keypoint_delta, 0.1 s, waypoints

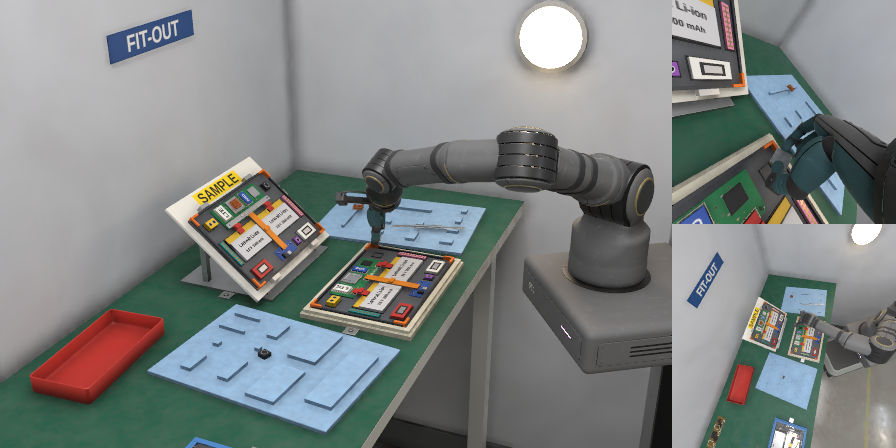R 57 720 1522, -7 100 0, 10 0 99, 9, tips 14 23 91, 15 54 92, 6 37 53. Base. Camera 764, -1 41 91, 100 3 0

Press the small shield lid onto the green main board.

R487503467497500514504500493t500505498i501495498m500500501 B500500500
